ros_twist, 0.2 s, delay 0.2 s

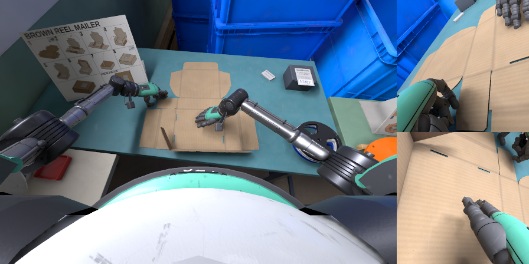R 384 -82 22, -12 -27 -95, 48 83 -30, 30, tips 55 104 74, 27 143 97, 4 154 102, -18 145 97, -40 123 86. L 546 203 2, 9 -16 -98, -47 87 -18, 29, tips 16 -17 107, 16 -78 108, 6 -43 74, -10 -40 66, -22 -39 60. Base. Head 0 63. Camera 66 -1 628, 44 0 -90, 0 -100 0

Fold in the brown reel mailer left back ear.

right_twist: {linear: {x: 0.000, y: 0.000, z: 0.000}, angular: {x: 0.00, y: 0.00, z: 0.00}}
right_gripper: {position: 0.015}
right_thumb: {thumb_x: 0.000, thumb_y: 0.000, thumb_z: 0.000}
right_index: {index_x: 0.000, index_y: 0.000, index_z: 0.000}
right_middle: {middle_x: 0.000, middle_y: 0.000, middle_z: 0.000}
right_ring: {ring_x: 0.000, ring_y: 0.000, ring_z: 0.000}
right_little: {little_x: 0.000, little_y: 0.000, little_z: 0.000}
left_twist: {linear: {x: 0.001, y: -0.033, z: 0.006}, angular: {x: 0.00, y: 0.00, z: 0.00}}
left_gripper: {position: 0.030}
left_thumb: {thumb_x: 0.000, thumb_y: 0.000, thumb_z: 0.000}
left_index: {index_x: 0.000, index_y: 0.000, index_z: 0.000}
left_middle: {middle_x: 0.000, middle_y: 0.000, middle_z: 0.000}
left_ring: {ring_x: 0.000, ring_y: 0.000, ring_z: 0.000}
left_little: {little_x: 0.000, little_y: 0.000, little_z: 0.000}
cmd_vel: {linear: {x: 0.000, y: 0.000}, angular: {z: 0.00}}
head: {pan: 0.00, tilt: 0.00}
